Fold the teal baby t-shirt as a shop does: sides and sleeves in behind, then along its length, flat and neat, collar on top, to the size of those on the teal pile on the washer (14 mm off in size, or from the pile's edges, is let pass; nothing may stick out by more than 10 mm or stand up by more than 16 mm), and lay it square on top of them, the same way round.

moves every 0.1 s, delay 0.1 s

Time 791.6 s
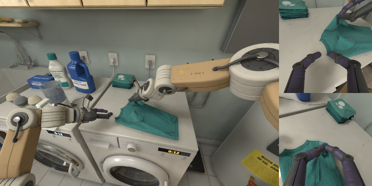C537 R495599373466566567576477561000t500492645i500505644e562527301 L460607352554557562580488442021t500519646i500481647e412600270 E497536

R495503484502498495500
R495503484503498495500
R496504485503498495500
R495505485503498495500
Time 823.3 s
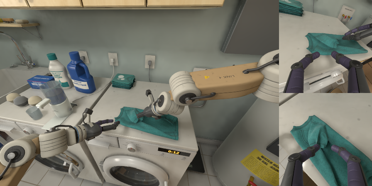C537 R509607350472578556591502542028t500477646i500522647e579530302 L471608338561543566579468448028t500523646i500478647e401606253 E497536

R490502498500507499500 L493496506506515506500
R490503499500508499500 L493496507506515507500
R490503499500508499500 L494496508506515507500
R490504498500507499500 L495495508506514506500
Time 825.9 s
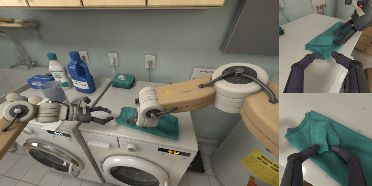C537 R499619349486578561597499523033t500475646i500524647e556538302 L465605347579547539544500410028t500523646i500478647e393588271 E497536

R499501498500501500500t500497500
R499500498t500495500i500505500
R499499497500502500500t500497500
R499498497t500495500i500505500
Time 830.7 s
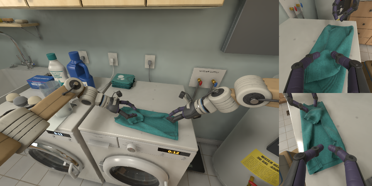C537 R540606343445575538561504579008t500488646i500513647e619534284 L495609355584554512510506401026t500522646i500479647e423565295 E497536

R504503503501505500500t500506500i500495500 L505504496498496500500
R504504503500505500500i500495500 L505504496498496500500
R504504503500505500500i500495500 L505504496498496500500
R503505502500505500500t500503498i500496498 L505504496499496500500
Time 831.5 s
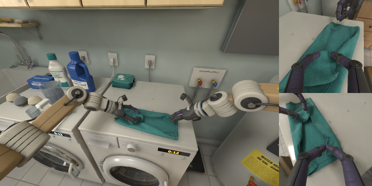C537 R544610347452575545571504570000t500495646i500508647e619537284 L500614354581556519523501403026t500522646i500479647e421575292 E497536

R503508502500503500500 L502508497
R502508502t500503498i500495498 L502508498500499500500
R502510501 L501510498
R503511501 L501510497
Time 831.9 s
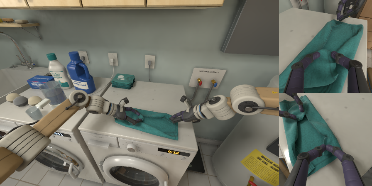C537 R545615348453575546574504568000t500495646i500508647e619539285 L501619354580556521525500403026t500522646i500479647e421577290 E497536

L500506498
R500501499
L499499498
Ri500496498
Rt500503499 Li500500499
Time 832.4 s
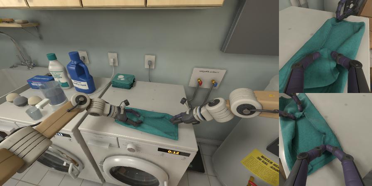C537 R546617348453575547574504568000t500495646i500508647e619541285 L501620354580556521525500403026t500522646i500479647e422578290 E497536

hold
R498498499
R497498499
Rt500502498
hold
Li500500501
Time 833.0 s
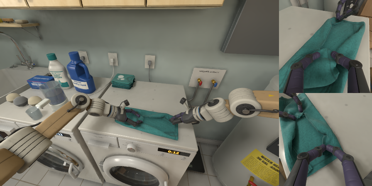C537 R545617348453575547574504568000t500494646i500508646e619541285 L501621354580556521525500403026t500522646i500479646e422578290 E497536

hold
R499500498
R500504498e497500502
R500506497
R500506498t500504499
R501505497t500509497i500489495
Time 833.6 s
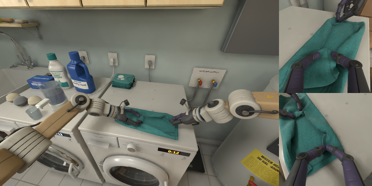C537 R545619348453575547574504568000t500494645i500508646e618541285 L501620354580556521525500403026t500522646i500479647e421578290 E497536

R503502497t500514494i500481491
R504500496501499499500t500516492i500478488
R505499496501497500500
R505498496500495500500
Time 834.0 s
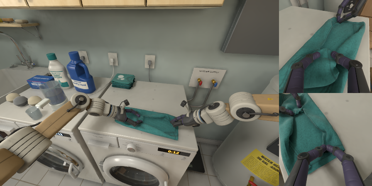C537 R547620347453575547573503568000t500497645i500507646e620542284 L501620354580556521525500403026t500522646i500479647e421578290 E497536

R504499497500494500500e499493500
R503499497500494500500e495486503
R503498497500495500500e493482504
R504498496500495500500e491483505
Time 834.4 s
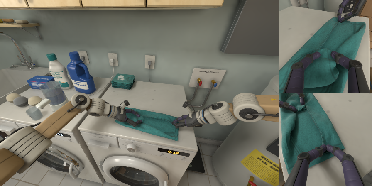C537 R549621346449575543567503574000t500497645i500507646e619537284 L501621354580556521525500403026t500522646i500479647e421578290 E497536

R504498497500494500500e491485505
R504498497500494499500e492486504
R503498498499495499500e491489505
R502498498499496500500e491491505
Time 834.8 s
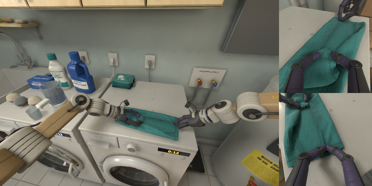C537 R551620345447575538561503579000t500497645i500507646e617531285 L501620354580556521525500403026t500522646i500479647e421578290 E497536

R500498499500498500500e495496503 Li500500499
hold
hold
hold
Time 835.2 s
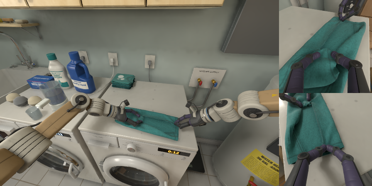C537 R551620345446575537559503581000t500497645i500507646e616529285 L501620354580556521525500403026t500522646i500479646e421578290 E497536

hold
Li500500501
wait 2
R501493498
R502487498
R501487497500502501500
R498491495499505500500
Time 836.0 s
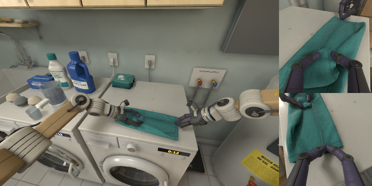C537 R552617345446575537559503580000t500497645i500507646e617528284 L501620354580556521525500403026t500522646i500479647e421578290 E497536

R497494493499507500500e502499498
R495494491499507499500e503502498
R494495490498507499500t500514493e502502499
R493496489498507499500e501502500
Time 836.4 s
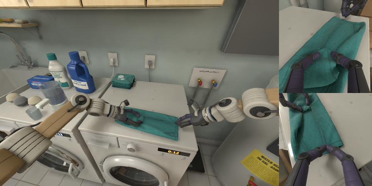C537 R551615342450576541567504575000t500497645i500507646e619527282 L501620354580556521525500403026t500522646i500479647e421578290 E497536

R493497489498508499500t500513493e500502501
R493498489498507499500t500508495i500485493e497501503
R493498489498507500500t500501499i500495498e497501503 Li500499500
R493498490499507500500t500500499i500497499e496502504
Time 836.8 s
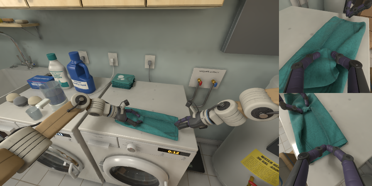C537 R548615338455578543574506567000t500496645i500507646e619528282 L501620354580556521525500403026t500522646i500479647e421578290 E497536

R493499490500507500500e497504504
R492500490500507500500e495505506
R491502489500507500500e492505508
R491502490500507499500e491504509
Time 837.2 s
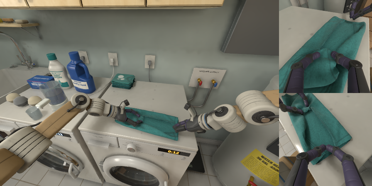C537 R545615335459578548581506559000t500494645i500507646e617529284 L501620354580556521525500403026t500522646i500479647e422578290 E497536

R491502491500508500500e489504510
R492503492500508500500e489505510
R493508493500505500500e492512509
R495512495e497520507
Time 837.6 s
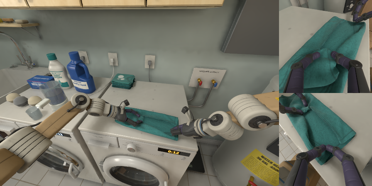C537 R542617332465578552586506550000t500494645i500507646e614532288 L501620354580556521525500403026t500522646i500479647e422578290 E497536

R498510497500501500500e500517504
R500504499e501509501
R501499501t500508497i500491496 Li500500501
R502499501t500513494i500483491
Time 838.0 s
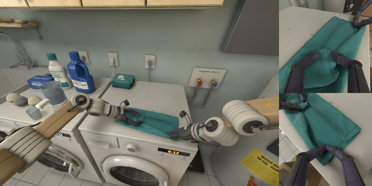C537 R542621331465578552587506549000t500494645i500507646e614536288 L501620354580556521525500403026t500522646i500479647e422578290 E497536

R503499501t500516492i500479488
R503499501 Li500500499
R504499501i500479489
R505498502
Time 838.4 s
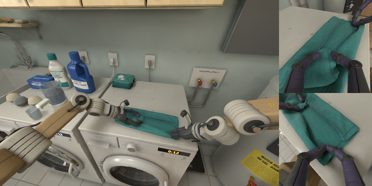C537 R543621332465578552587507549000t500496645i500507646e616537287 L501620354580556521525500403026t500522646i500479647e422578290 E497536

R506498503t500515493
R507499504i500478489
R505499502 Li500500501
hold
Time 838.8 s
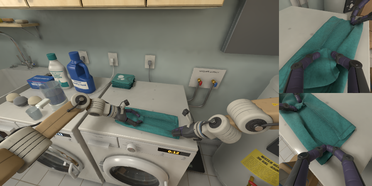C537 R546621334465578552587507549000t500497645i500507646e618537285 L501620354580556521525500403026t500522646i500479646e422578290 E497536

hold
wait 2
R499494501
R498490503500501499500
R495490503
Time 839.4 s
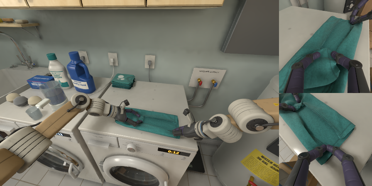C537 R546620334465578552587507548000t500497645i500507646e617536286 L501620354580556521525500403026t500522646i500479647e421578290 E497536

R492494502
R489496502
R487496503
R486497504t500514493 Li500499500
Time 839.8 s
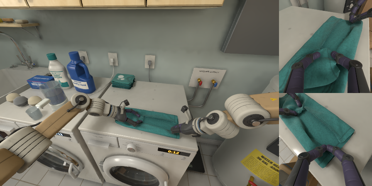C537 R543618336466578552588506548000t500497645i500507646e613534289 L501620354580556521525500403026t500522646i500479647e422578290 E497536

R487498503
R487500501
R486501499t500508496i500486494
R488503497t500501499i500496498
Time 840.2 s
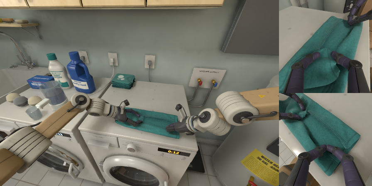C537 R538618337466578552588506548000t500497646i500507646e609534291 L501620354580556521525500403026t500522646i500479647e422578290 E497536

R490503496
R492503494t500505497i500492496
R494503494t500511494i500484492
Rt500515492i500478488
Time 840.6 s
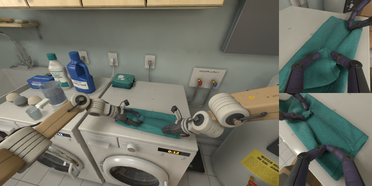C537 R534620336466578552588506548000t500496645i500508646e605535294 L501620354580556521525500403026t500522646i500479647e422578290 E497536

R499500498
R501499500
Rt500515493i500477489
R501499501 Li500499500
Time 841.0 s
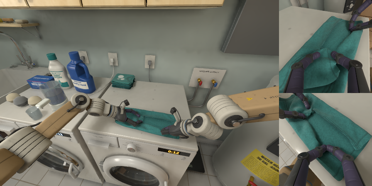C537 R533620335466578552588506548000t500497645i500508646e605536294 L501620354580556521525500403026t500522646i500479647e422578290 E497536

R501499502i500477488
R502499503
R503498504
R503498505
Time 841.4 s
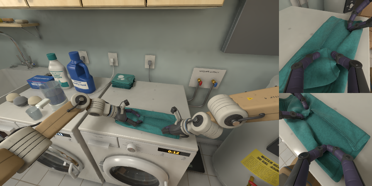C537 R534620337466578552588506548000t500497646i500508647e606536294 L501620354580556521525500403026t500522646i500479647e422578290 E497536

R503498506
R502499503
hold
R500498499
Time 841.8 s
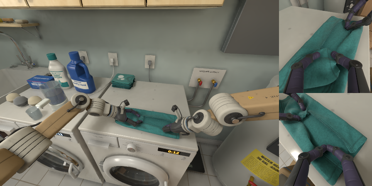C537 R536620339466578552588506548000t500497646i500508647e607536293 L501620354580556521525500403026t500522646i500479647e422578290 E497536

hold
hold
R501495499 Li500500499
R503492498 Li500500499
R504492497500499500500 Li500499500
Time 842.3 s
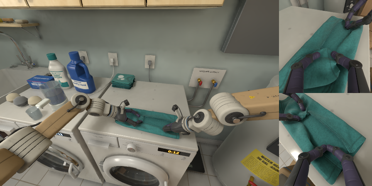C537 R536619339466578552588506548000t500497646i500508647e607536293 L501620354580556521525500403026t500522646i500479646e422578290 E497536

R505495496t500507496i500486493e505495496 Li500500501
R507496496t500501499i500495498 Li500500501
R508496495t500500499i500496498
R508498493 L500499498
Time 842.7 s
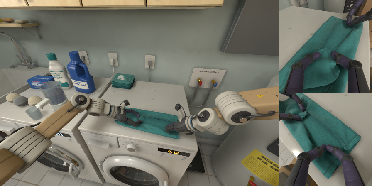C537 R539618337466578552587506549000t500495646i500508647e611534290 L501620354580556521525500403026t500522646i500479646e422578290 E497536

R507498492
R506500492
R506502492 L499499498
R505503493
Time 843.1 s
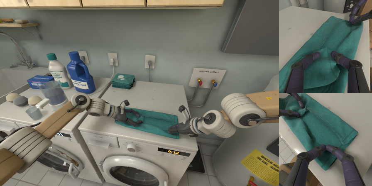C537 R542618335466578552587506549000t500495646i500508646e614534288 L501620354580556521525500403026t500522646i500479646e422578290 E497536

R503503495
R501504496
R501504497i500497498
Rt500503498i500496498
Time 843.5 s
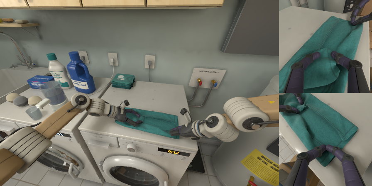C537 R543620333466578552587506549000t500495646i500508646e615536288 L501621354580556521525500403026t500522646i500479646e422578290 E497536

R501500499t500509496i500488495 Li500499501
Rt500514493i500480490
R501499498t500515493i500478489
R502499498
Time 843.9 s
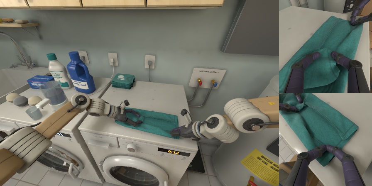C537 R544621333466578552587506549000t500496645i500507646e615536287 L501620354580556521525500403026t500522646i500479647e422578290 E497536

R503499499
R503499499t500514493
R504498498t500515493i500478488
R505498498
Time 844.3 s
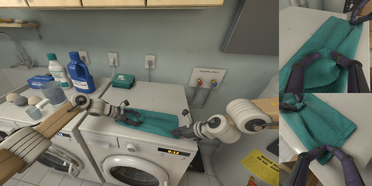C537 R545621333466578552587506549000t500497645i500507646e617537286 L501621354580556521525500403026t500522646i500479647e422578290 E497536

R506499499
R506499499 Li500499500
R506499498i500477488
hold
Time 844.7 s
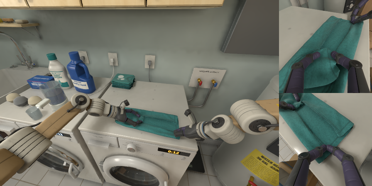C537 R548621333466578552587506549000t500497646i500508646e619537284 L501621354580556521525500403026t500522646i500479647e422578290 E497536

R501498499
hold
hold
R500495500 L500494498i500499500
R500491501t500509495i500483492 L499488498t500501500
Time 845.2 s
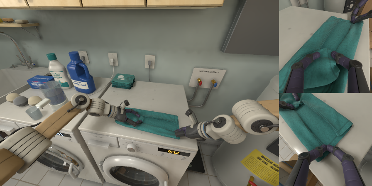C537 R548621333466578552587506549000t500497646i500508646e620537284 L501620354580556521525500403026t500522646i500479647e422578290 E497536

R500489501500501500500t500497498i500497497 L499486499i500498500
R499490501t500492501i500503500 L499488498502499500500i500499500
R498493502501499500500t500486501i500510501 L500490497503498500500
R497495503501498499500t500492501i500507501 L499492497504498501500t500501500
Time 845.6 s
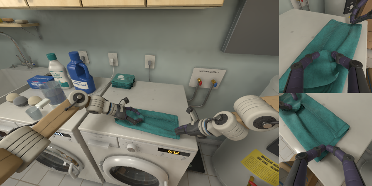C537 R549617334466578552587506548001t500491646i500509646e620535283 L501616353579556523526502404028t500523646i500477647e420578290 E497536

R497496504501498499500t500490500i500510500 L499492498504498501500
R495495506501497499500t500496500i500505500 L500492497504498500500
R494496506501497499500t500492500i500509500 L500492496504498500500
R493496506501498499500t500495500i500506500 L499492496505498501500
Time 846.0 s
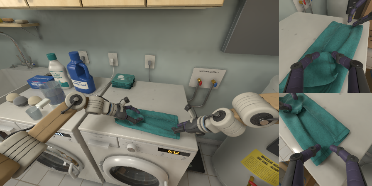C537 R547616336465578552585504552024t500479646i500520647e619534284 L501613353578556529530508405029t500523646i500477647e417581288 E497536

R492496507501498499500t500492500i500508500 L499493496504498501500
R491496507500497499500t500495500i500505500 L499493496504498500500t500501500i500499500
R491497506500497499500t500493500i500507500 L500494495504498500500
R492497506501498499500 L500493495505498501500
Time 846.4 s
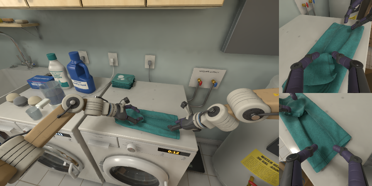C537 R544615340464578551583503555040t500471646i500528647e615533287 L501611352576554535532514406031t500524646i500477647e415584285 E497536

R492498506501498499500t500494500i500507500 L499493495505498501500
R493498506501497499500 L499495494504498501500i500499500
R493498505501497499500t500494500i500507500e491498506 L499495494504498500500
R494498504501498499500t500495500e492497505 L500495494504498500500
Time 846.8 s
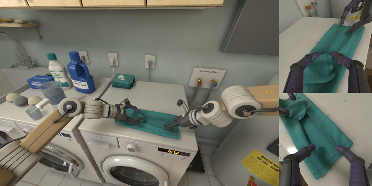C537 R541615342463578550581501558054t500464646i500535647e612533289 L501609350575553540535520409032t500524646i500476647e414587283 E497536

R495500503501499499500 L500495494504498501500
R496502502t500498500i500503500 L500496493504497501500t500501500
R496505501i500502500 L500496493504497501500
R496507501t500498500 L499497493505498500500i500499500
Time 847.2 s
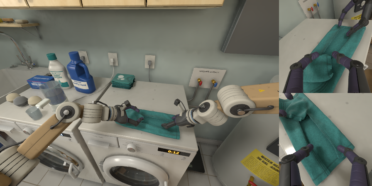C537 R539616344463578550581500559062t500461646i500539647e610533291 L501607348572552546538526411033t500525646i500476647e412589281 E497536

R497508501t500499500i500501500 L499497493505498500500
R498508500 L499498492504498501500
R499506499 L500497492504498501500
R500505499 L500498492504498501500
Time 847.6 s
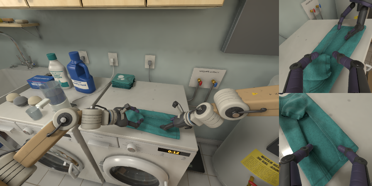C537 R539620345463578550581500559063t500460646i500540647e609536292 L501607346571549551540532414034t500525646i500475647e411592278 E497536

hold
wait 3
R499499499
L499498498
L498498498
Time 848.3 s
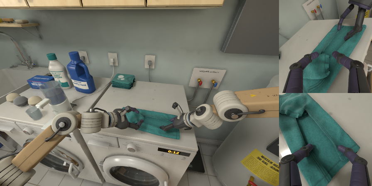C537 R539621345463578550581500559063t500460646i500540647e609536292 L501607345570548553541534415034t500525646i500475647e411593277 E497536

Ri500501500
hold
hold
R505498498
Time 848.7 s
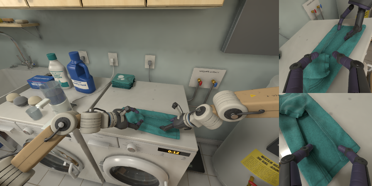C537 R539621345464578550581500559064t500460646i500540647e609536292 L501606345570548553541534415034t500525646i500475647e410593277 E497536

R510498497
R513499496
R513499496
R513499496
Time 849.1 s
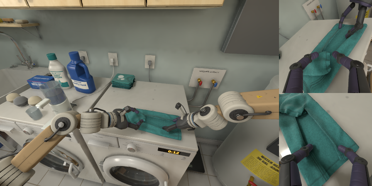C537 R543621344463578551581500559064t500460646i500540647e612536290 L501606345570548553541534415034t500525646i500475647e410593277 E497536

R513499496
R513499496
R513499496
R513499496
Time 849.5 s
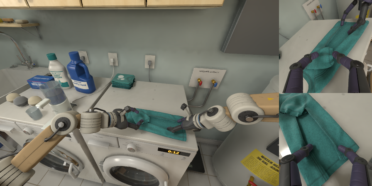C537 R548621343463578551581500559064t500460646i500540647e617537286 L501606345570548553541534415034t500525646i500475647e410593277 E497536

R513499496
R512499496
R512498496
R513498497
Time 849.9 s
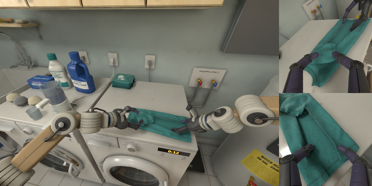C537 R554621341463578551581500559064t500460646i500540647e622538281 L501606345570548553541534415034t500525646i500475647e410593277 E497536

R513499497
R513499496
R513499496
R512499496
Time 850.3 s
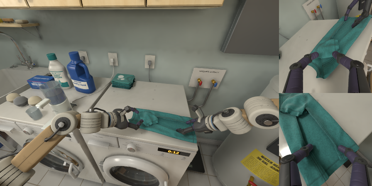C537 R559621340463578551581500559064t500460646i500540647e625538278 L501606345570548553541534415034t500525646i500475647e410593277 E497536

R512499497
R507499497
hold
hold
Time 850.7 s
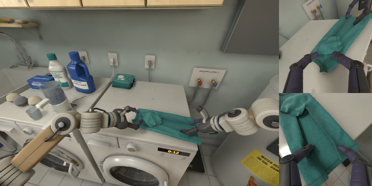C537 R563621339463578551581500559064t500460646i500540647e628539274 L501606345570548553541534415034t500525646i500475647e410593277 E497536

R499498499
R499497499
R500490499499500501500
R500483499t500501500i500498500
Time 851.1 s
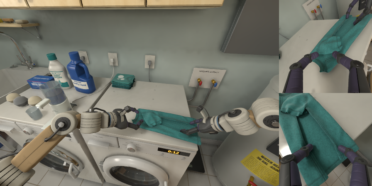C537 R563620339463578550581500559064t500460646i500540647e629539274 L501606345570548553541534415034t500525646i500475647e410593277 E497536

R500481500499502504500i500499500
R500485500499503506500
R501487501499504507500t500505499i500494499
R502488502500504507500t500501500i500499500
